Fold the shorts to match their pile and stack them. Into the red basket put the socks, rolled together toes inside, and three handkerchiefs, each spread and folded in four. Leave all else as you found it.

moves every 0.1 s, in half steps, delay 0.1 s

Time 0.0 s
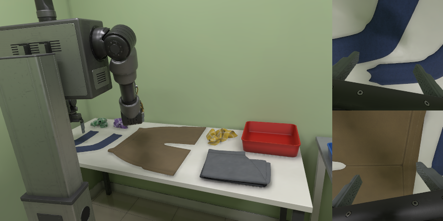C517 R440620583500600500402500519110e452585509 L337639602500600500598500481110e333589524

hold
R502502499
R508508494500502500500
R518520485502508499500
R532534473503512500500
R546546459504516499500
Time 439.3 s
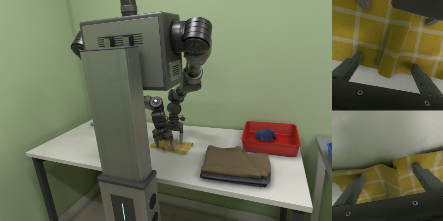C517 R499659579491598485584500446110e529555546 L486659560510599514584500446109e426571579

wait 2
R500498500 L500500500
R500488500 L499490498
R500480500 L500480500
R500482500 L502482499
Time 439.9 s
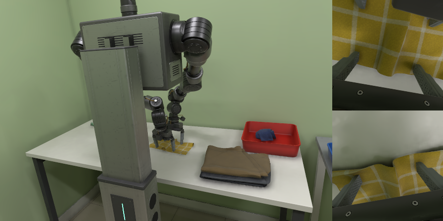C517 R499657579491598485584500446110e531555546 L486657559509599514584500446110e426571579

hold
hold
hold
R506498495500500500460 L506498495500500500460
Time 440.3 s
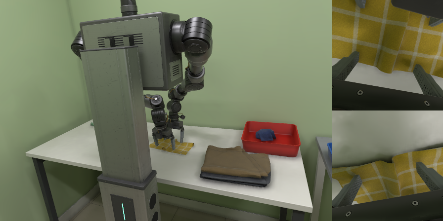C517 R499656579491598485584500446110e532554547 L487656559510598514584500446110e426571579

R515496490500500500460 L514496491500500500460
R515496493500500500460 L514496491500500500460
R507498496 L507498496501500502460
R499500498500500500465 L502500499500500500473
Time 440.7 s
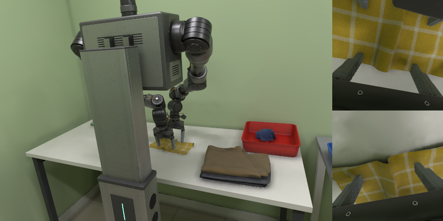C517 R501655578491598485584500446089e536554546 L488655558509598514584500446081e428571578

R497500500
hold
hold
hold
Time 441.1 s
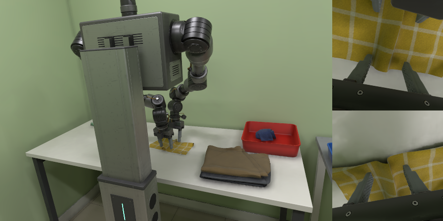C517 R500655578491598485584499446061e536555546 L488655558510598514584500446061e428571578

R502508499 L500506500
R500514500 L500514500
R499520498 L497520500
R498518501 L500518500e504500499
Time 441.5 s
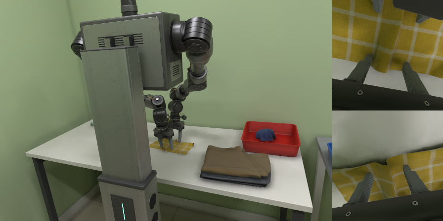C517 R501656577491598485584499446061e535555546 L488656558509599514584500446061e428572578

R502512499 L500512500
hold
L500504500500500500497
L500504500500500500490
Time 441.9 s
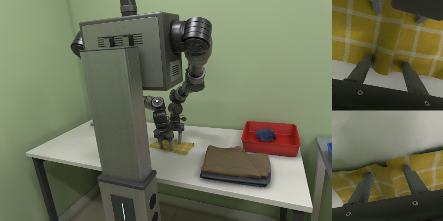C517 R501659577491598485584500446061e533556545 L488659558509598515584500446061e428572578

L500504500500500500490
hold
L500504500500500500509
hold
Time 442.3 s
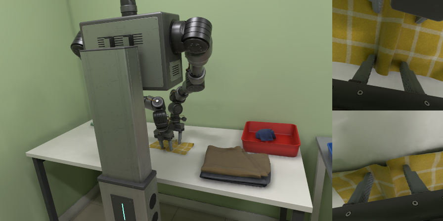C517 R501659577491598485584500446061e533556545 L489659558509598515584500446052e428572578

hold
L497504500
hold
R500502500500500500490 L497504500500500500490
R500502500500500500490 L498504501500500500490
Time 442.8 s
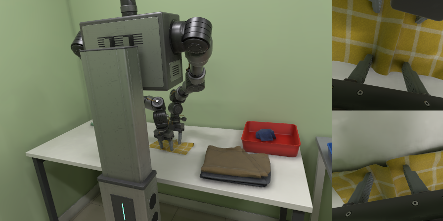C517 R501659577491598485584500446061e533556545 L489658558510598515584500446061e428572578

R500502500500500500490 L498504501500500500490
R500502500500500500490 L500504500500500500490
L500504500500500500490
R500502500500500500504 L500504500500500500497
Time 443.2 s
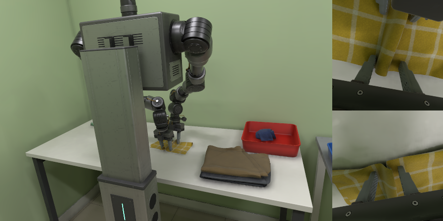C517 R501659577491599485584500446041e533556545 L489658558510598515584500446041e428572578

L497504500500500500504
hold
hold
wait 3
R500502500500500500490 L500504500500500500490
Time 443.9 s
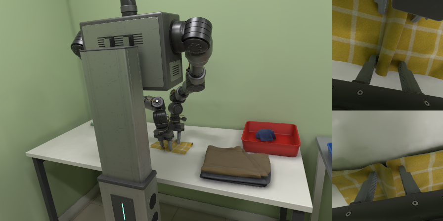C517 R501659577491599485584500446045e533556545 L489658558510598515584500446045e428572578

R500502500500500500490 L500504500500500500490
R500502500500500500490 L500504500498500501490
R500502500500500500492 L497504500498500501492
hold
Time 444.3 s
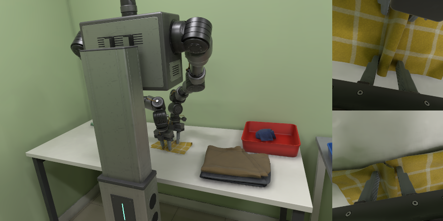C517 R501659577491599486584500446035e533556545 L489659558509599514584500446035e428572578

hold
hold
hold
L500504500
hold
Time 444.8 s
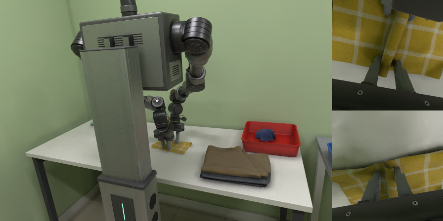C517 R501659578491599486584500446027e533556545 L489659558509599514584500446027e428572578

hold
R500502500500500500490 L500504500500500500490
R500502500500500500490 L500504500500500500490
R500502500500500500490 L500504500500500500490
R500502500500500500497 L500504500500500500495
hold
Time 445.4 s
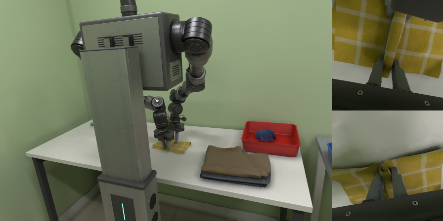C517 R501659577491599486584500446017e533556545 L489659558509599514584500446018e428572578

hold
L497504500500500500492
hold
L497504500501500502505
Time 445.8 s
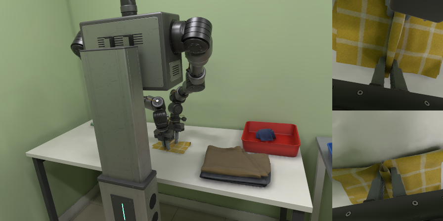C517 R501659577491599486584500446015e534556545 L489658558510599514584500446011e428572578

hold
hold
L498504501500500500500
hold
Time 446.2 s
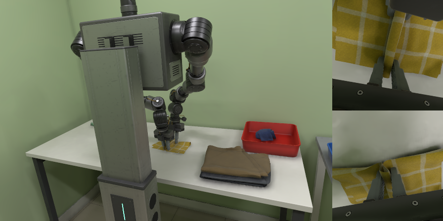C517 R501659577491599486584500446015e534556545 L489658558509598515584500446016e428572578

hold
R500500500498500501485 L500502500500500500484
hold
hold
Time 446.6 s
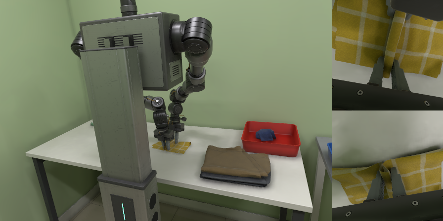C517 R501659577491598485584500446014e533556545 L489658558509598515584500446016e428572578

R500500500
hold
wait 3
R501482502 L498484501497500497500
R501464502500502500500 L498466501495502494500
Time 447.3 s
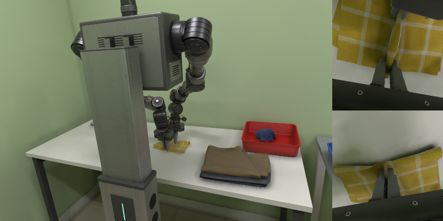C517 R501658577491598485584500446003e534556546 L488658558510598514584499446010e428572578

R503452503 L501454504494502490500
R501452502500502500500 L500454503494502490500e478482526
R503452503 L501452504494502490500
R501456502500502500500 L500456503494502492500
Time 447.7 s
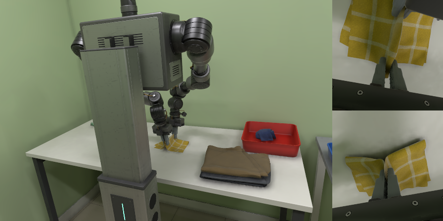C517 R501649578491599486584500445003e540553547 L489650559516598511583492445010e424570581

R503472500 L500470503
R501488502 L501488502497500497500
hold
hold
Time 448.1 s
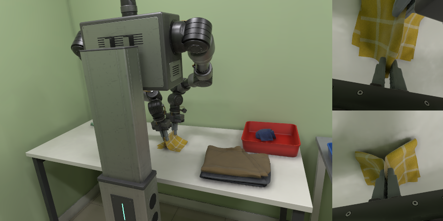C517 R501645578491599486583500444003e544551548 L489645559520598508583488445010e421567585

hold
hold
R501486502500502500500 L500486503500502500500
R504470505500506500500e516478510 L501470507499506498500
R506462508498508501500e521466516 L501462510499508498500
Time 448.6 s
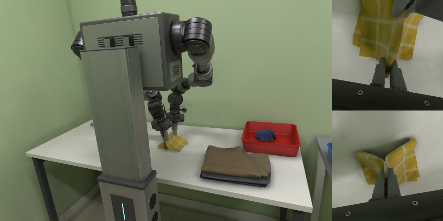C517 R501642579490599486582500443003e545549548 L489642560521598507582487444010e421566586

R506462508498508501500e520464517 L501462510499508498500
R505462506498508501500e518464516 L501462510499506498500
R505460506500508500500e517462514 L501462510499506498500e506466529
R507462505500506500500e517462514 L501464510499508498500e508456535
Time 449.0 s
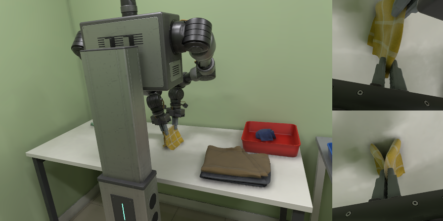C517 R503635580489598486579500439003e549542551 L489634562522597505579485440010e421561590

R507464505498506501500 L501464510500508497500e510452536
R504478502498504501500 L500478506e506468523
R501490502
L499500498498500501500
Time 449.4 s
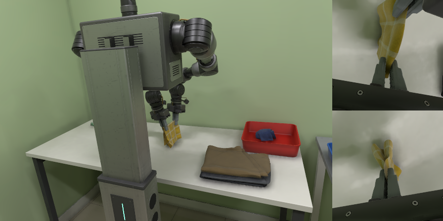C517 R504630581488598486577500436003e552538552 L489630563523597505576485437010e423555595

hold
hold
hold
R500500500
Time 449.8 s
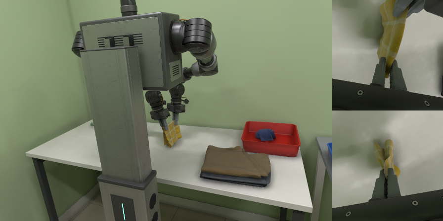C517 R503630581488598486577500436003e552538553 L489630563523597504576484437010e423555595

hold
hold
hold
hold
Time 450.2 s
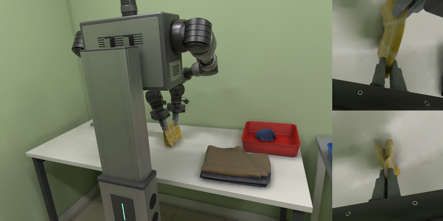C517 R503630581488598486577500436003e552538553 L489630563523597504576485437010e423555595

hold
hold
R500496500500502500500 L501496502500502500500
R505484503500506500500e511482504 L504482507500506500500
R512468508501510502500e524468506 L506468513502510499500e512464521
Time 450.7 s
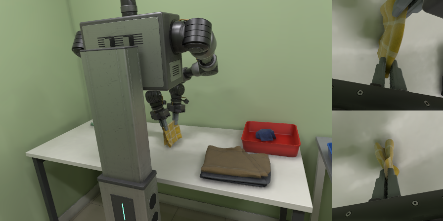C517 R503629581488598486577500436003e552538553 L489629563523597504576484437010e423555595

R515458511503512503500e532466504 L507458518503512500500e519446531
R515458508501514504500e533472501 L507458518501514502500e523436533
R515458508501514504500e530468501 L507458518501514502500e521434532
R515458511501514504500e528464502 L507458518501514502500e516440526
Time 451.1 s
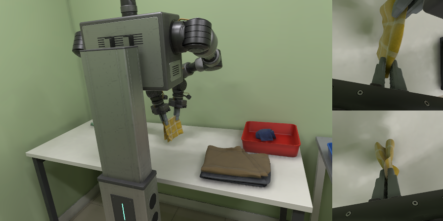C517 R506622583485598488571502429003e557532553 L490622567523597503570485430010e426546600

R513458512503514503500e528468500 L505458522505514503500e524440522
R513460515503516503500e530476496 L505460525509516505500e531434518
R514462517504516505500e530482493 L506462526511516507500e534436516
R515462518505516506500e530482493 L508462528511516507500e533436511
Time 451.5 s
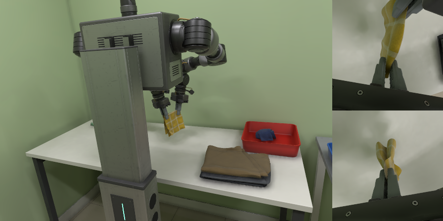C517 R509613586482598492563505423003e563526553 L491614571522597505563490423010e430533605

R517464517504516505500 L508462528511516507500e532432510
R514462517504516505500 L508462528511516507500e531432508
R514460517504516505500 L506462529511516507500e529434504
R513464515504516505500 L505464527511514507500e528434502
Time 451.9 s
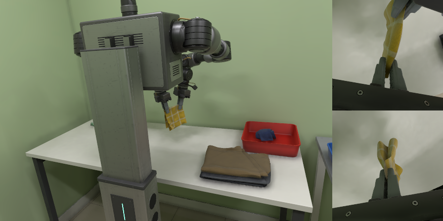C517 R512605589478597498553510416003e570522551 L493605577518598511553500415010e437517607

R509476511503512503500 L504474517507510505500e520450502
Le508478501
R501498502 L500500500
hold
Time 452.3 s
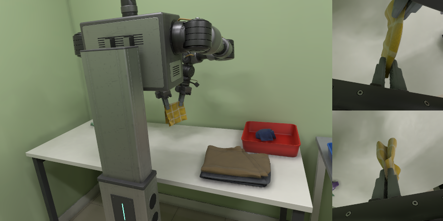C517 R513602591476597500548512413003e572521551 L494602579516598513549503413010e440511607

hold
hold
hold
hold
